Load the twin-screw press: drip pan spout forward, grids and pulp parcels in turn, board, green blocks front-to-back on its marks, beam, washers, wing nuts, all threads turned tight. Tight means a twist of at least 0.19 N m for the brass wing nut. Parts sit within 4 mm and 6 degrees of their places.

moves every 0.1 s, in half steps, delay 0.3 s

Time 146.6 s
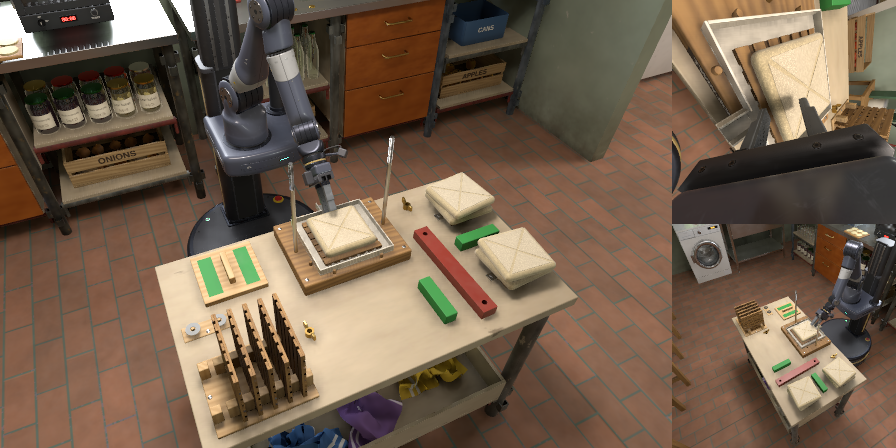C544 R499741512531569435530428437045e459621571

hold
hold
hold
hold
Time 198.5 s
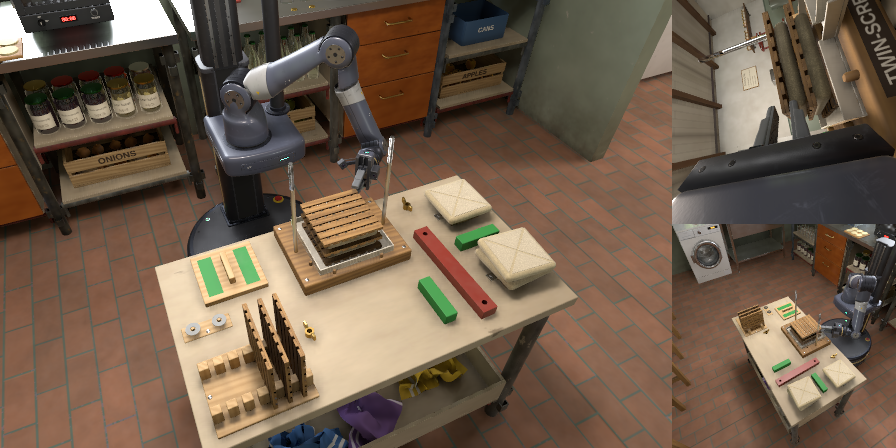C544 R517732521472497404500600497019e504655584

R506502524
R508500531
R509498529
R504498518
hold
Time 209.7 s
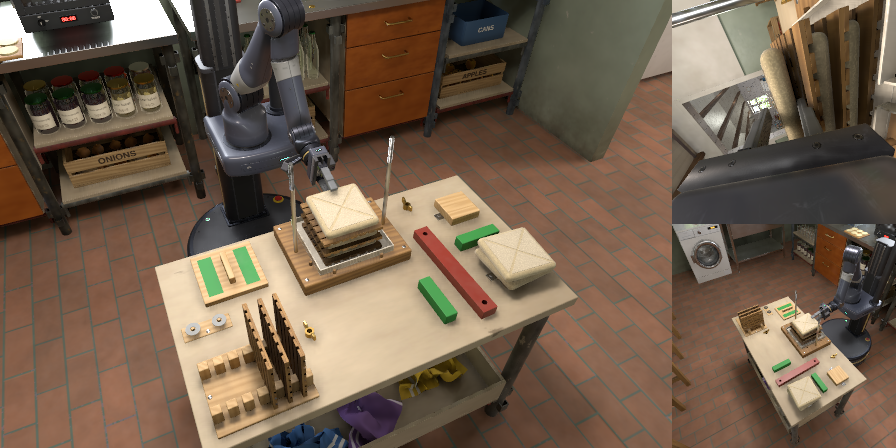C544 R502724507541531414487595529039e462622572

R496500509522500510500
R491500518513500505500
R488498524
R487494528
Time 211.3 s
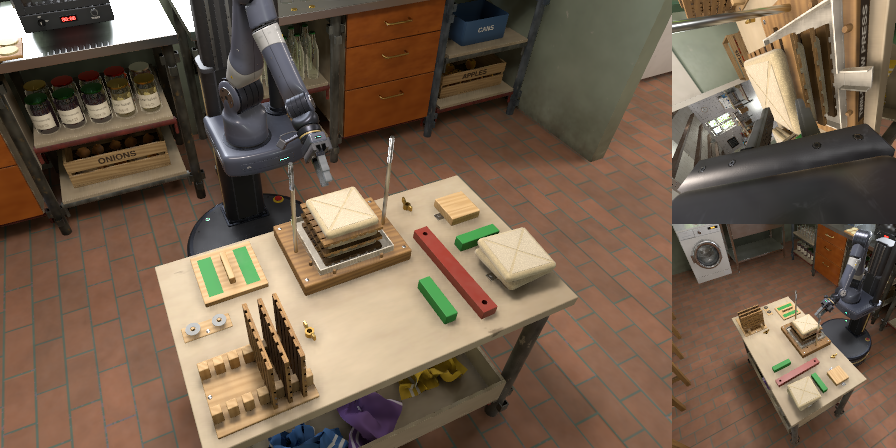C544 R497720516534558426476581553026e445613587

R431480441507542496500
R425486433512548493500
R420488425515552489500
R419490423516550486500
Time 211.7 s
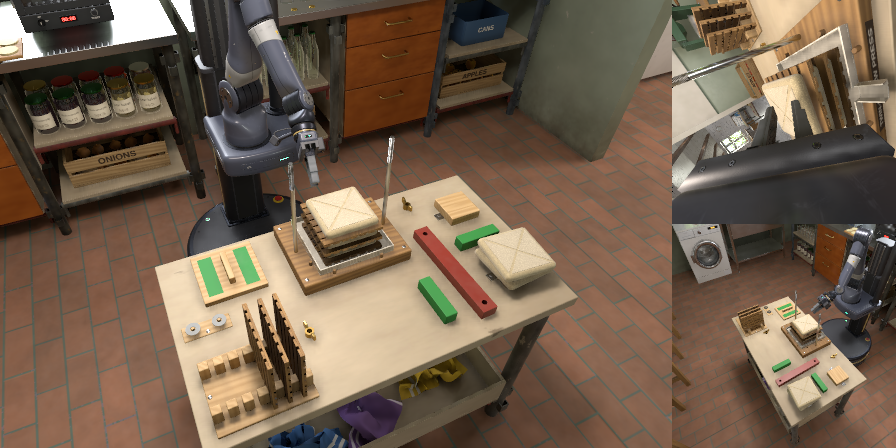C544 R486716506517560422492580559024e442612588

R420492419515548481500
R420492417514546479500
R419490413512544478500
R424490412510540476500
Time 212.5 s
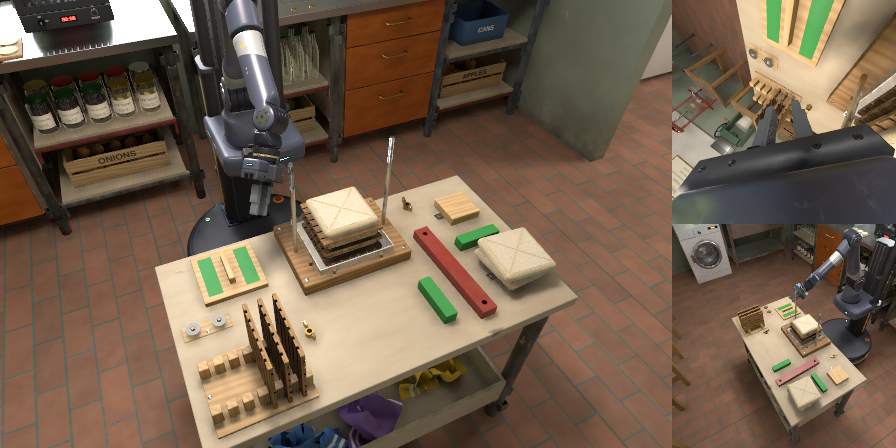C544 R452712468488576436556558559024e438616570

R522496392502514453500
R531496388499512450500
R531498390497508450500
R519502397493506455500
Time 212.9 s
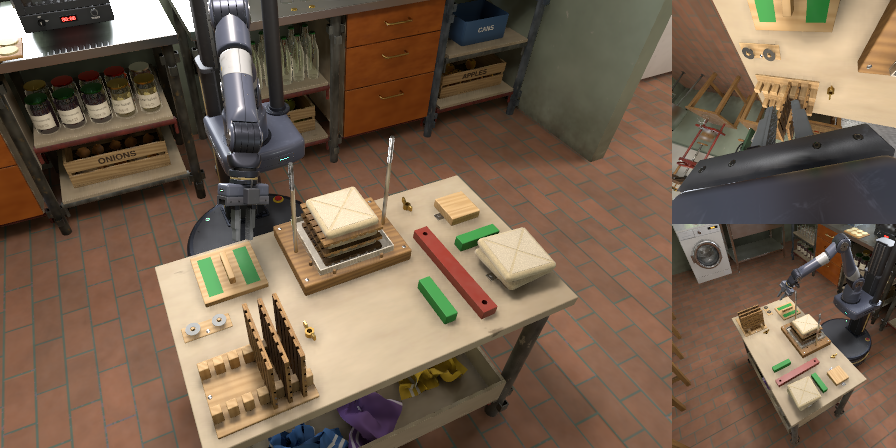C544 R451711445503581441580534550024e436625554

R505504410493506463500
R496506429494504474500
R492510450494504482500
R495508472
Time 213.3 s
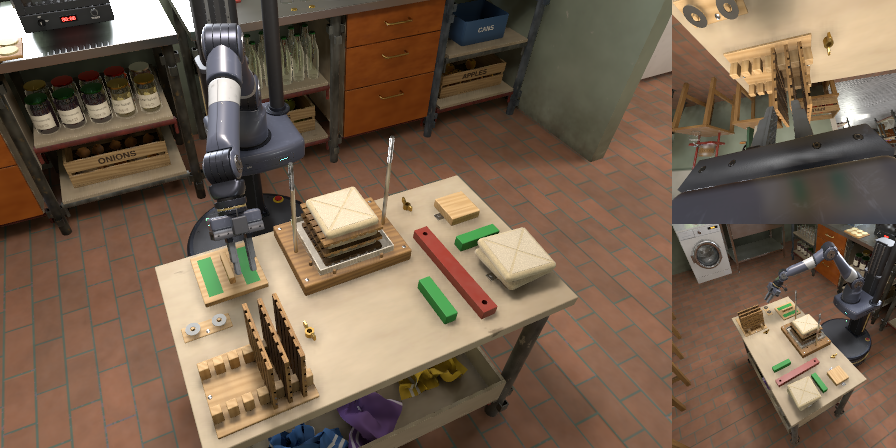C544 R455712422525575438589507544024e433638538

R499506487499500496500
R501502498499500498500
R499500502
hold
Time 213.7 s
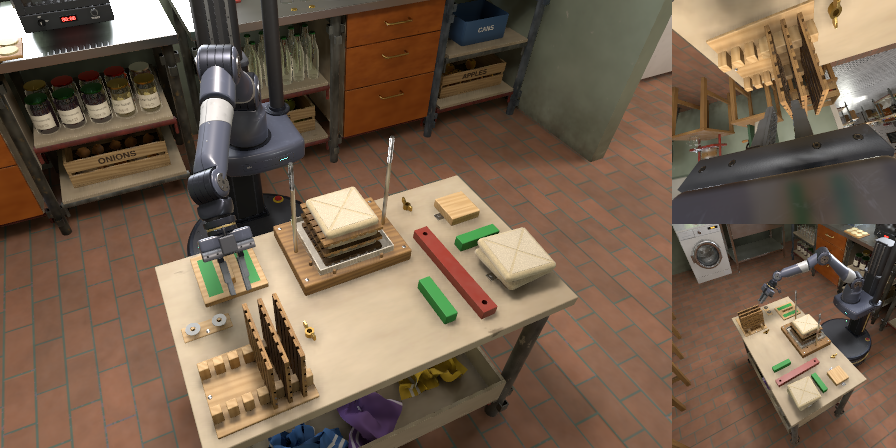C544 R454714415530571437590500543024e431644532

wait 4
R501498504
hold
hold
hold
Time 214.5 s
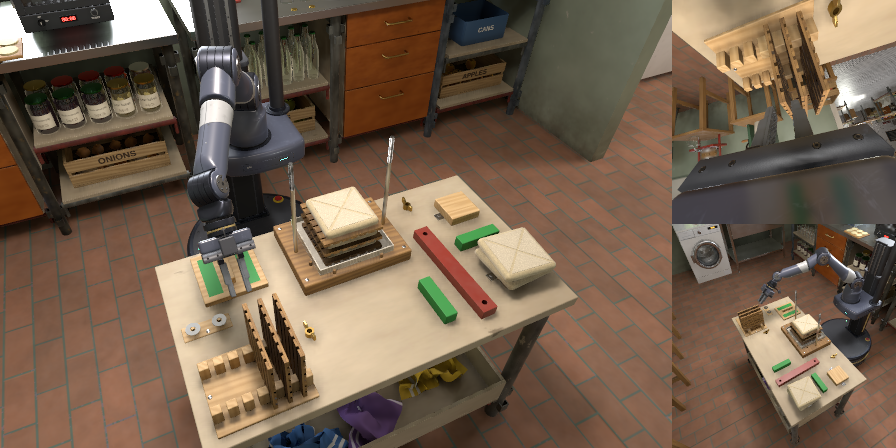C544 R454714415531571436590500543024e431644532

R500500500
R502504494
R505512489
R506518485
R506518483
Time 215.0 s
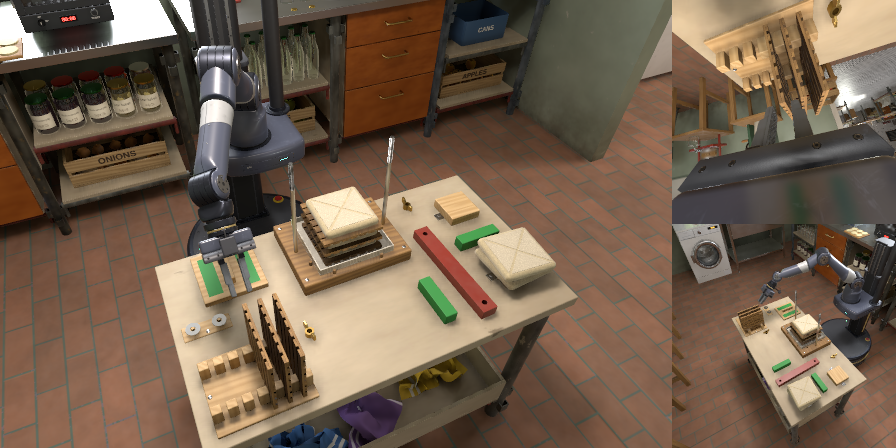C544 R454715414531571436590500543024e431645531

R508516484499500502500
R507512487
R504508493500500500500
hold
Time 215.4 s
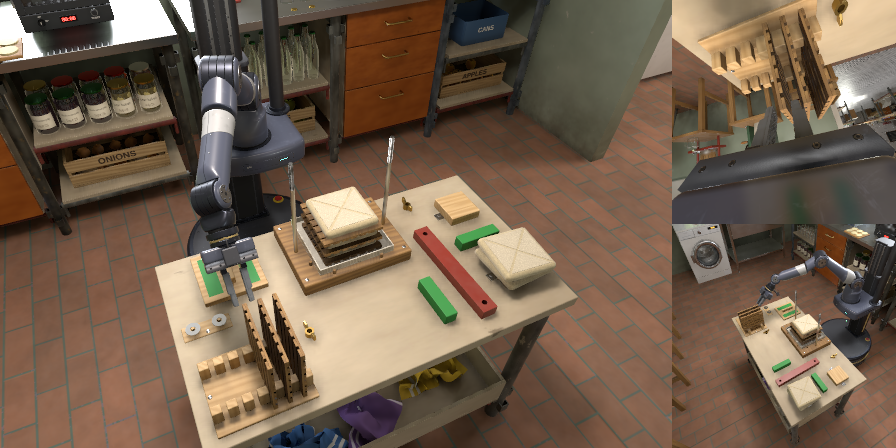C544 R456719410530571436590500543024e432650528

hold
hold
R498498501500500500477
hold
hold
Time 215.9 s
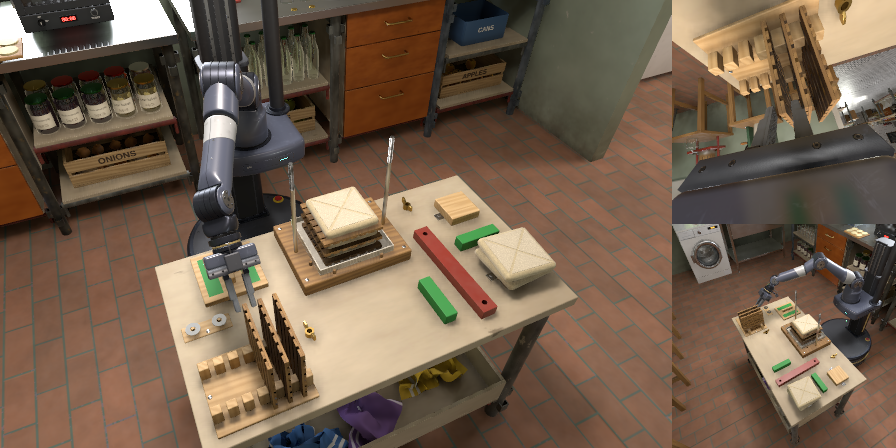C544 R456720409530571436590500543024e432651527

hold
hold
hold
hold
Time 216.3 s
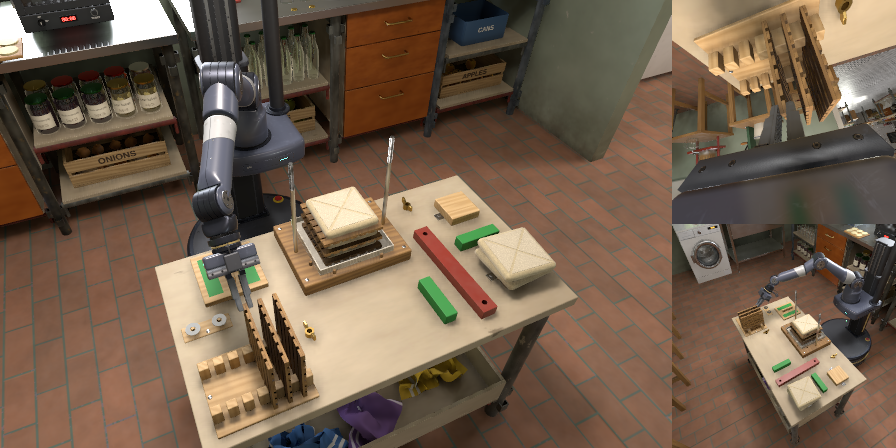C544 R456720409530571436590500543010e432651527

hold
R499492504
R498484506
R496468509
R494454515
R492436523499500502500
R492424531500500506500
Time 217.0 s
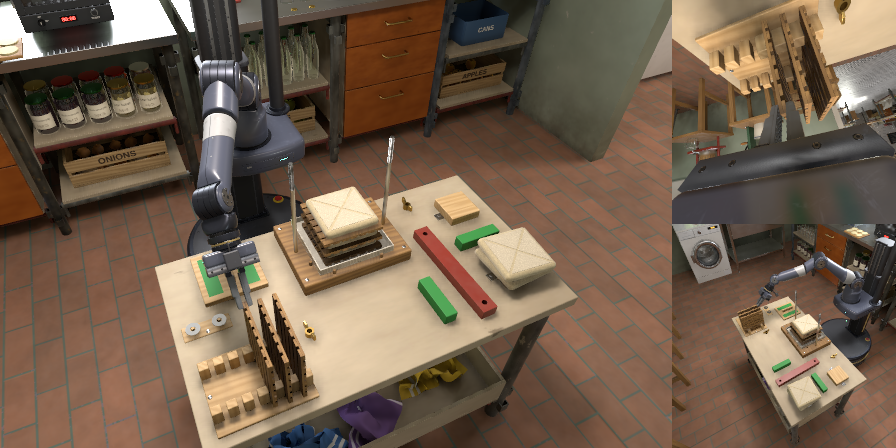C544 R456717410530571437590500543010e432650528

R493418544505502514500
R497420553507502522500
R501420560508506531500
R501420566508510539500
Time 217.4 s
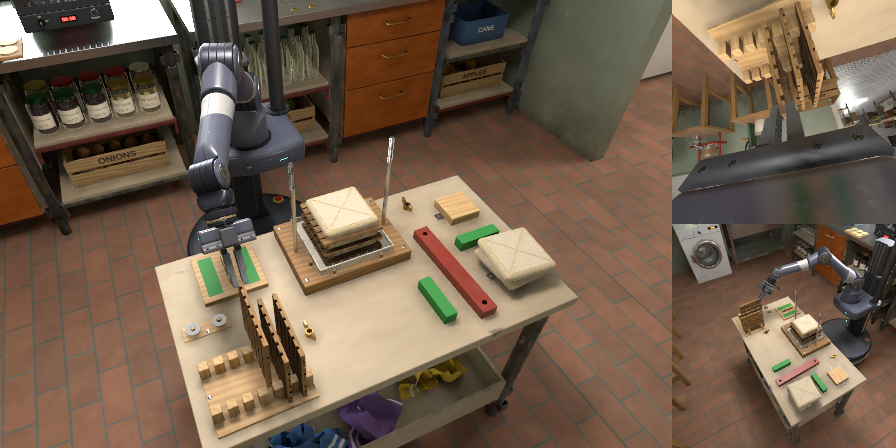C544 R454702417525574438590505542010e432640536

R507418568503514542500
R515416570499516543500
R523422570498516541500
R531426570494516540500
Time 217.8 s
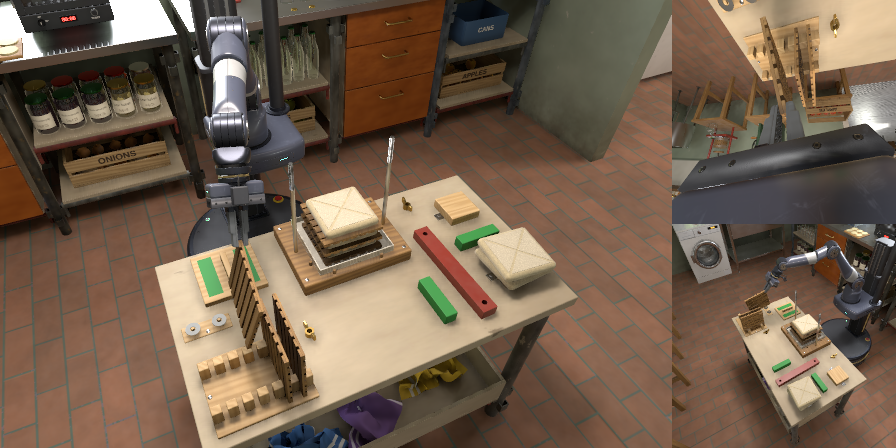C544 R455685430499581441589528537010e438629548

R541434573490516539500
R547438574486514540500
R550442577481514541500
R553448576479512540500
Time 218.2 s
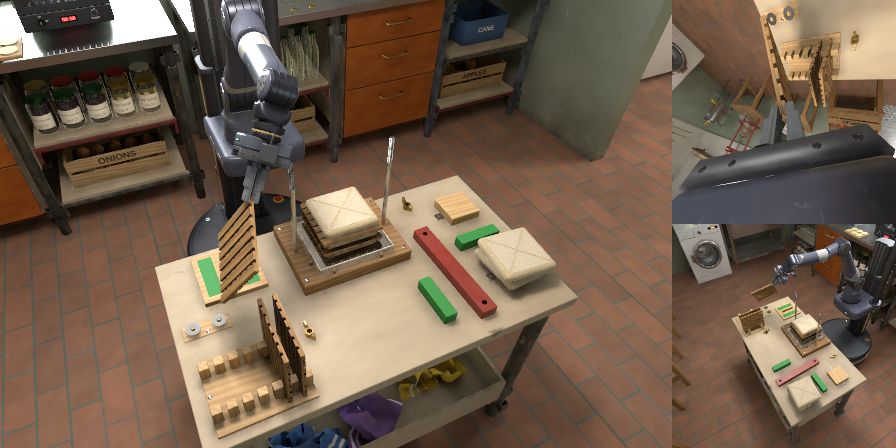C544 R461669446468573440580555524010e446623559

R560454578477508541500
R562460578475506541500
R566468579471504540500
R569476578471500538500
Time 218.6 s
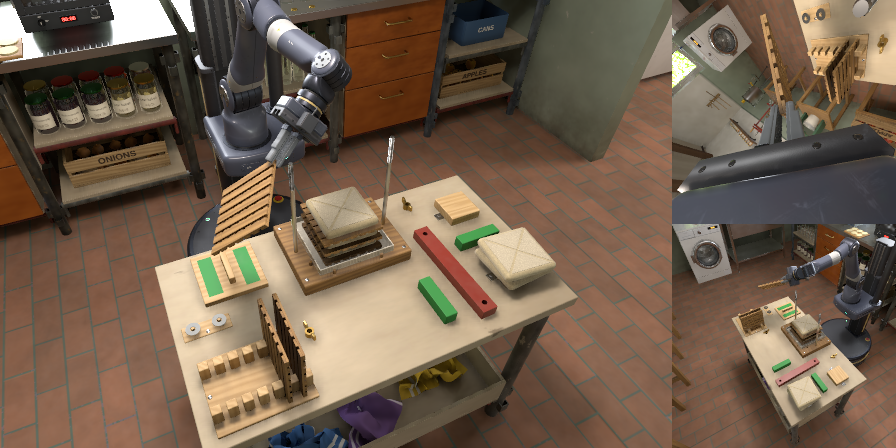C544 R473658462444550434561579508010e454621568

R571490576476494535500
R571502578479490534500
R569516578481488532500
R565526577486486529500
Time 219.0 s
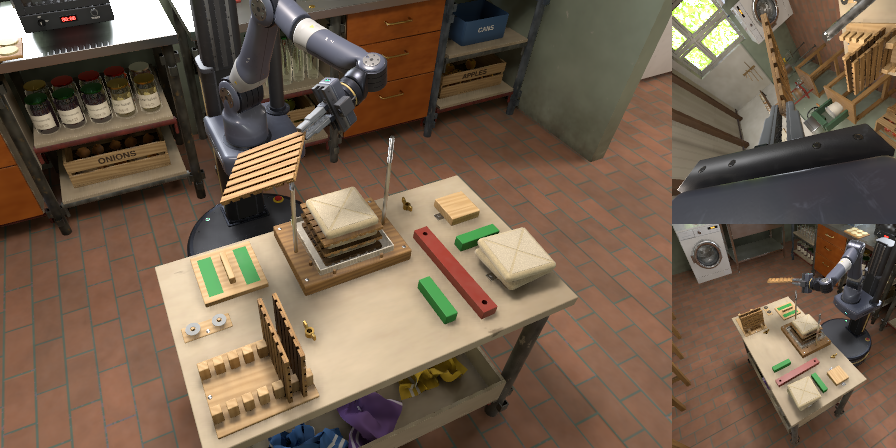C544 R489653480434518427537593490010e463622574

R558540577492484529500
R551550575497484528500
R545558572499484527500
R538566570504484526500
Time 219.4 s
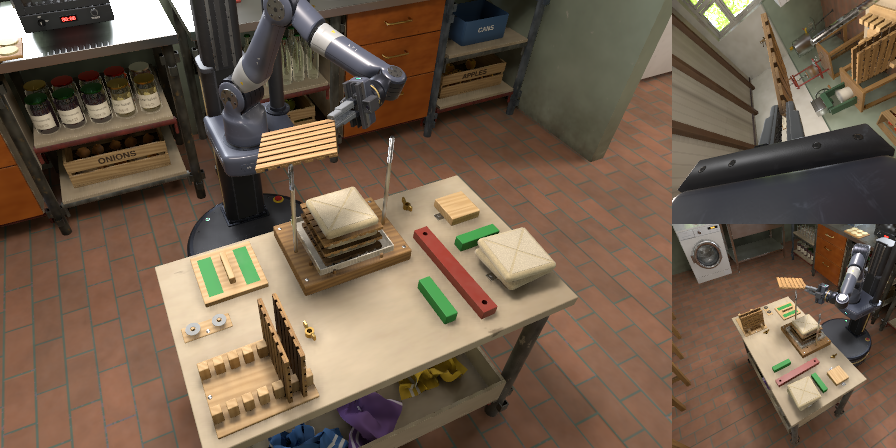C544 R504659497442495419516597483010e471624580

R528574565506486524500
R523580562507486520500
R517588552508486517500
R513594545512486511500
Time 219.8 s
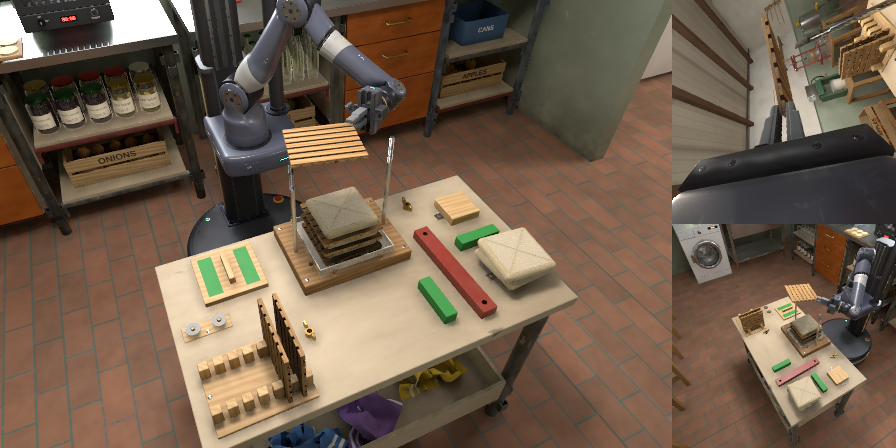C544 R513674513454487412499599486010e478627585

R508598531512488503500
R507600520512492495500
R505594505511496490500
R501584496507496489500
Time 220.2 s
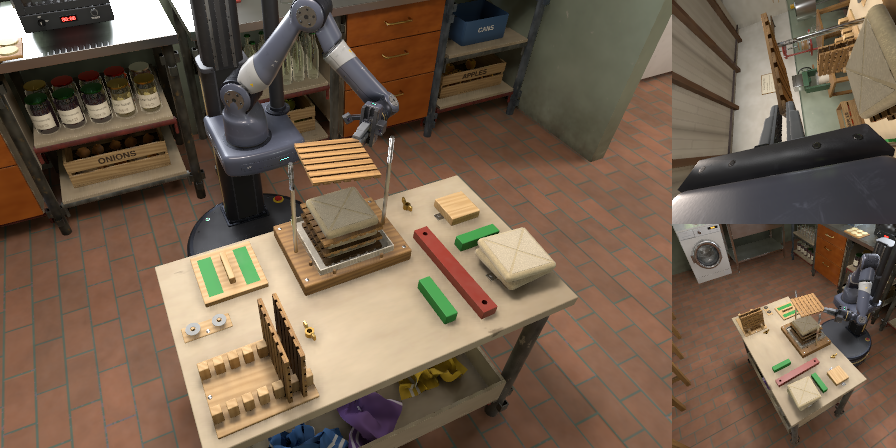C544 R517695523465491407492599493010e487633589

R498564491504498493500
R497544489502500494500
R496528491
R495512495
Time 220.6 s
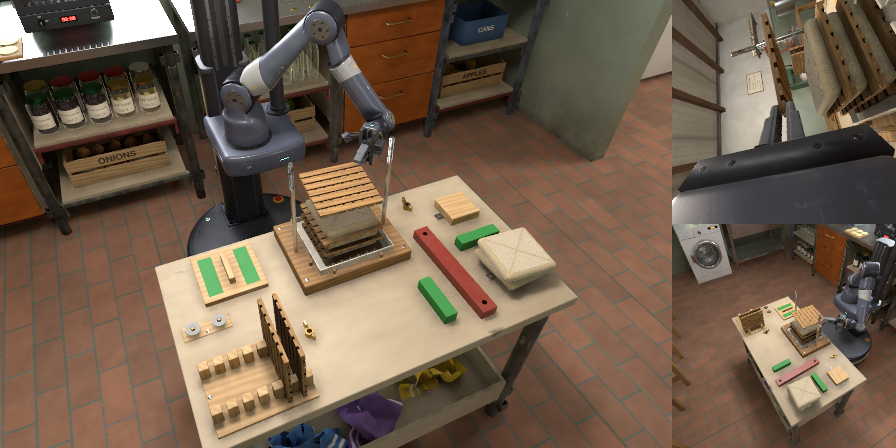C544 R518713523467499406499600500010e494641588

R497504497
hold
hold
R498496501
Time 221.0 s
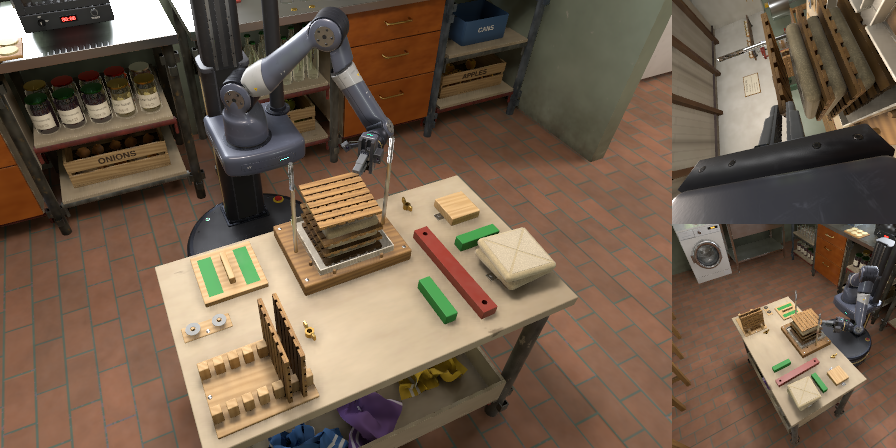C544 R517718521467501406501600500010e496643586

hold
hold
R496498499
hold
R496496499
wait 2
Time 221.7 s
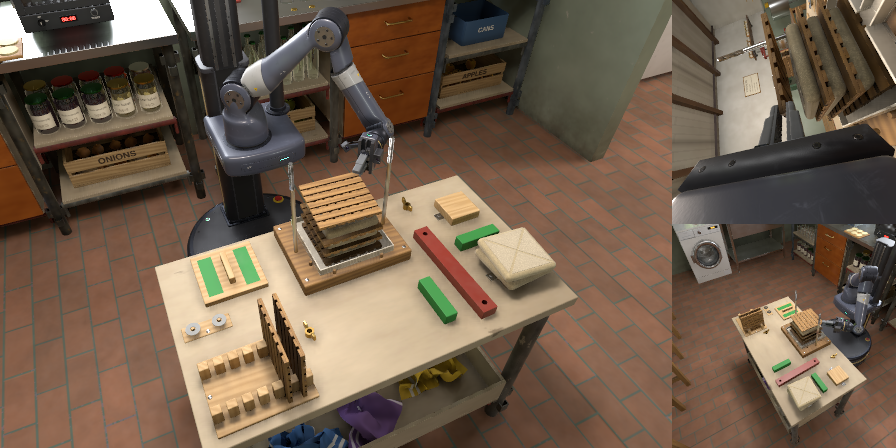C544 R517718521467501406501600500010e496643586

hold
R498504499498496501500
R500510500495492503500
R499518502495492503500
R499524502496492501500
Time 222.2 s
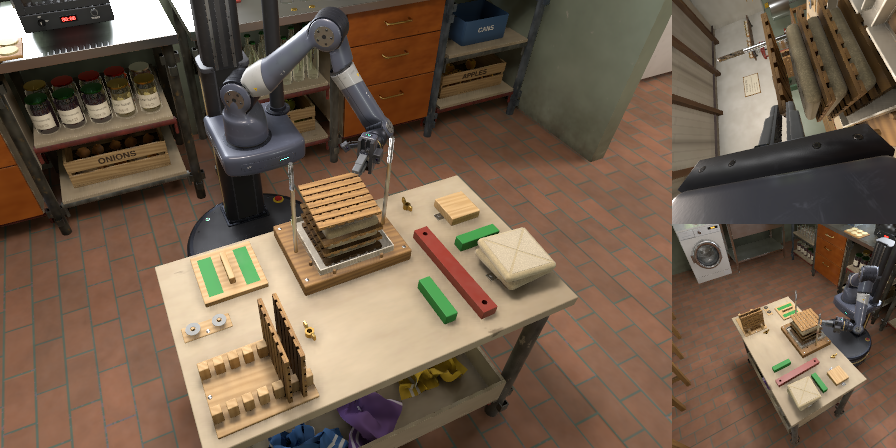C544 R517718521467500406500600500010e496643586

R498522499
R498514499
R498506499
hold
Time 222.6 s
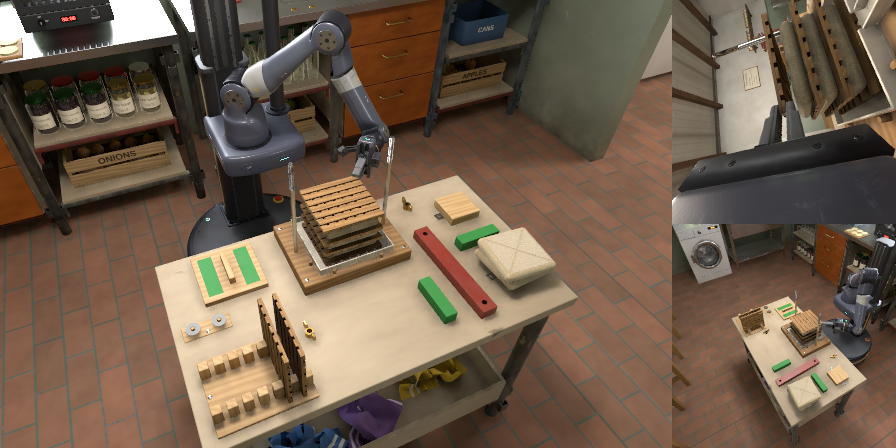C544 R517722521473498404499600498010e499647586

hold
R498498501500500500510
hold
hold
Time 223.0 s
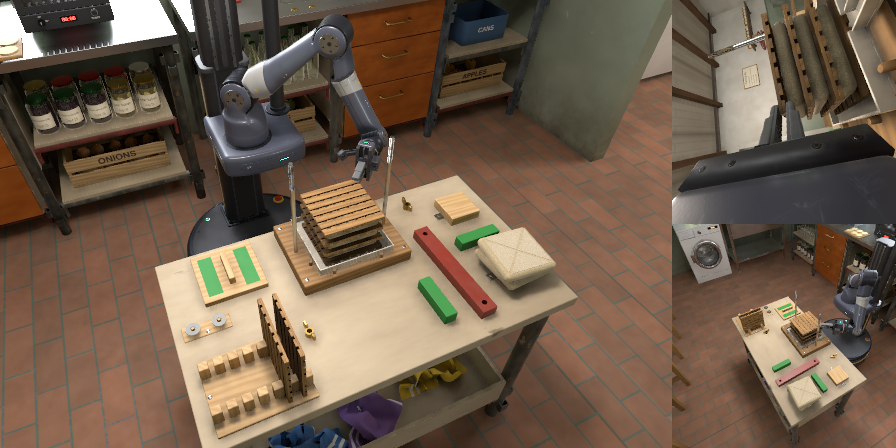C544 R517724521473498404499600498010e499648585

R498500499
hold
hold
hold
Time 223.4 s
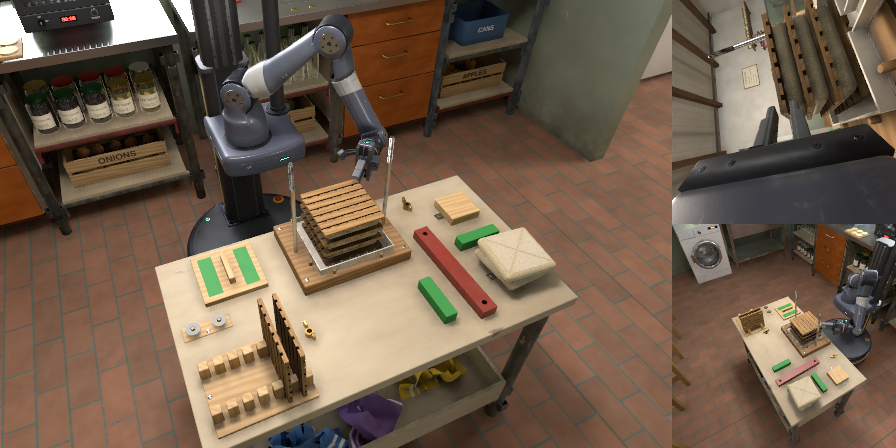C544 R517724521473498404499600498020e499648585

R503498513
R506500524
R508500531
R509498529
R504498516
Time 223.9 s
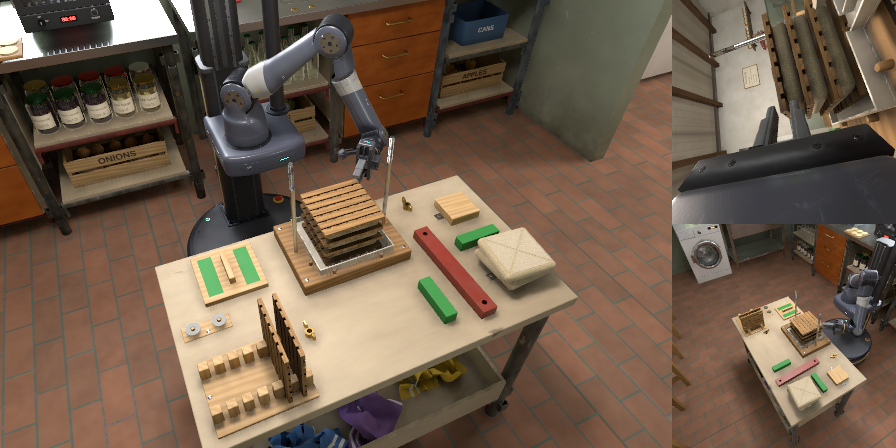C544 R518724524473498404499600498020e500648587

hold
hold
hold
hold
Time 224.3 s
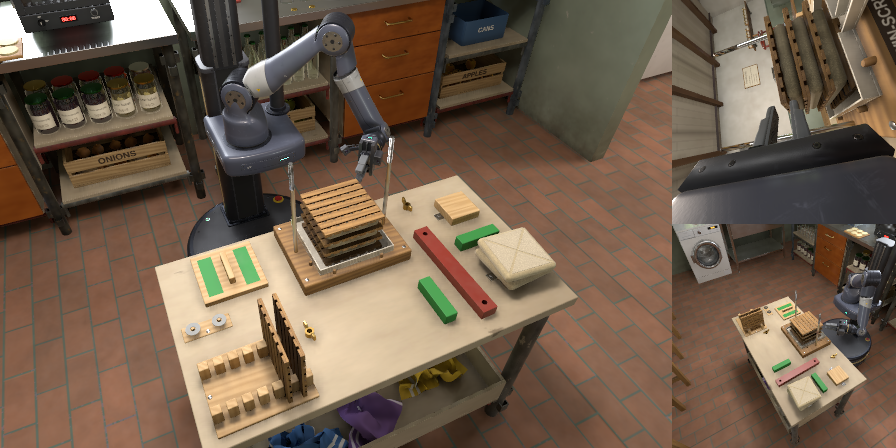C544 R519724528473498404499600498020e501648590

hold
R498500499
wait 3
R501496504500500500520
R502492507
R502488509
R502488509
R502488509
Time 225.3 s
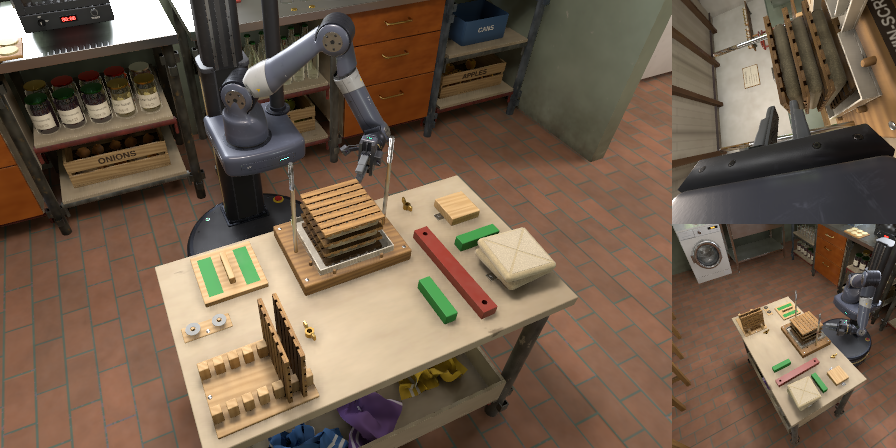C544 R520724528473498404499600498024e501648590

R502490509
hold
hold
hold
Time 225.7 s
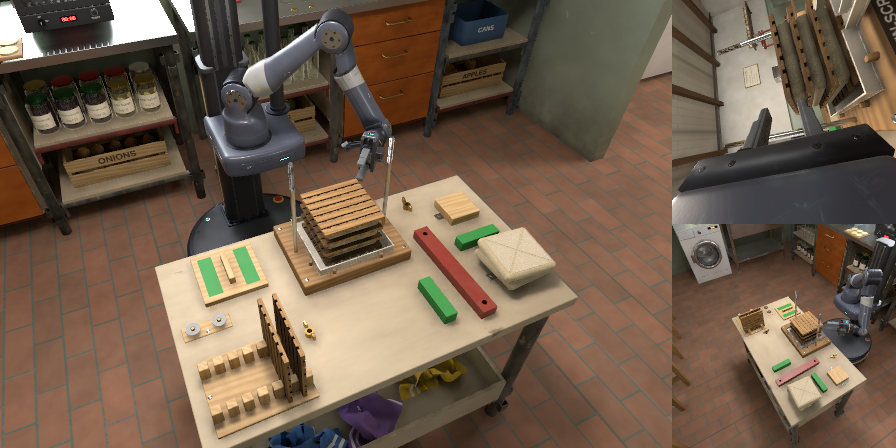C544 R521721530473498404499600498040e500646592

B501503500
B504511500
B508522500
B513534499
B516544499
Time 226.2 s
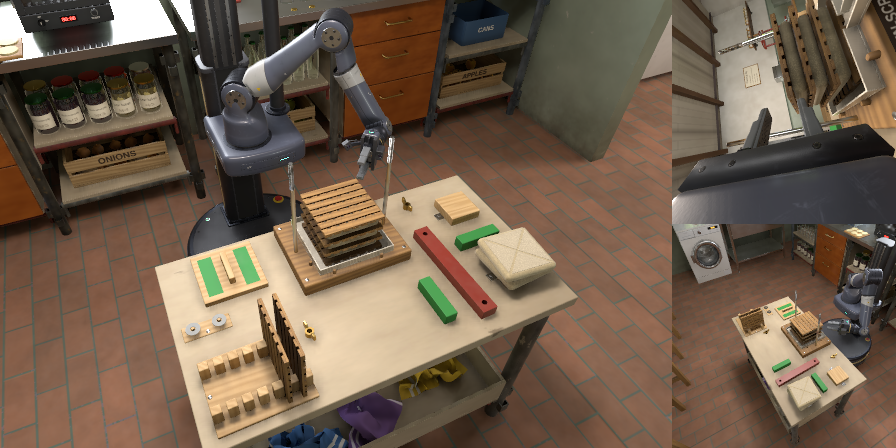C544 R522721530473498404499600498040e502646592

B519551499
B521556499
B522558499
B521558500
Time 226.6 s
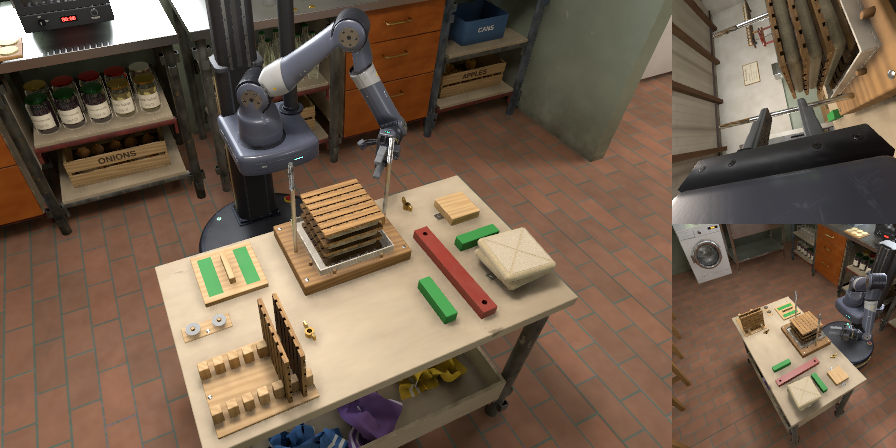C544 R539721532473498404499600498040e521646594

B520555500
B519551499
B516544499
B513534500
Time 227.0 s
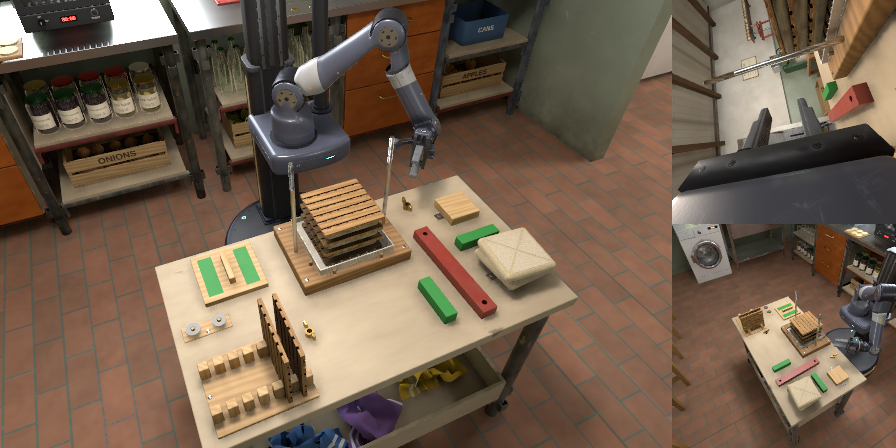C544 R566721534473497404499600498040e548646596

R496496501 B509524500
B505512500
hold
R496498501
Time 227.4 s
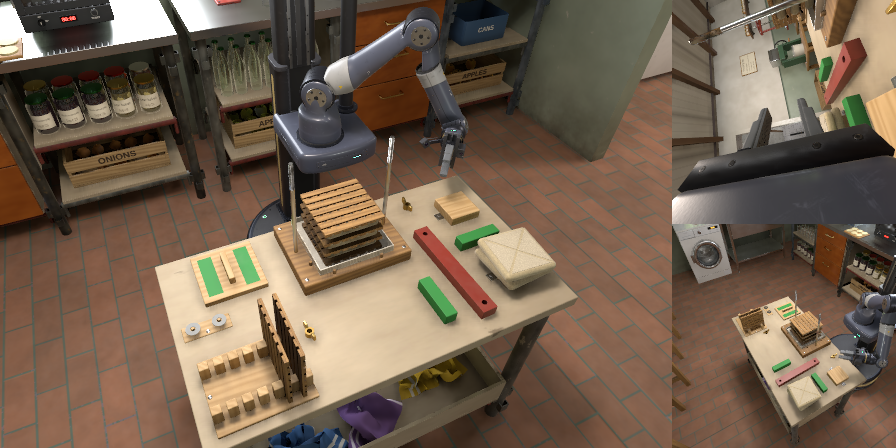C544 R585721535472498404499600498040e565646597

hold
hold
hold
hold
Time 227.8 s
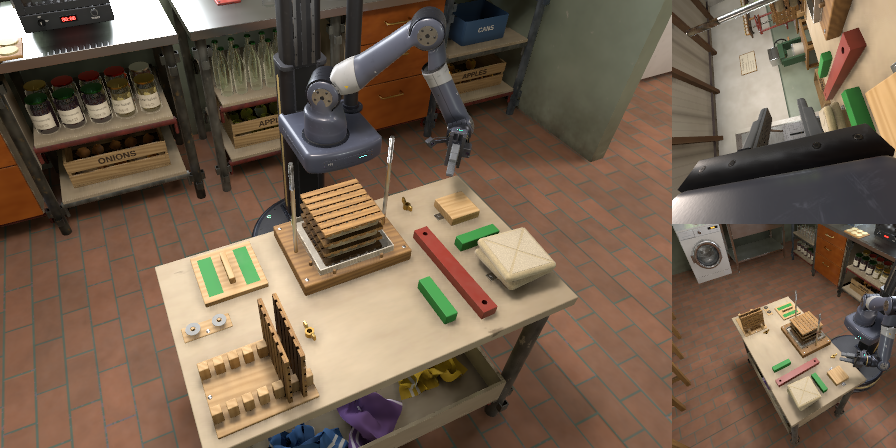C544 R586721535472498404499600498040e565646597

R507500489504496499500
R517504475511492499500
R532508455519486499500
R548512434527480501500
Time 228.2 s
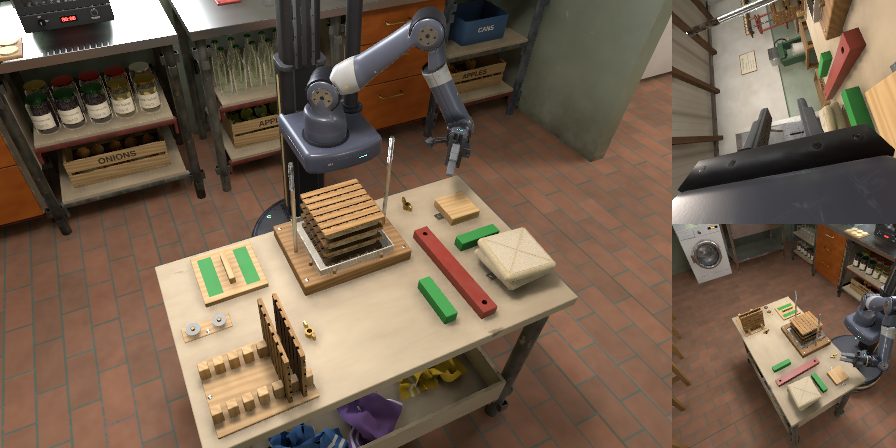C544 R587721534474499404499600499040e565646597

R563514415533472500500
R574514403535464499500
R578514398535458499500
R575514399533456498500
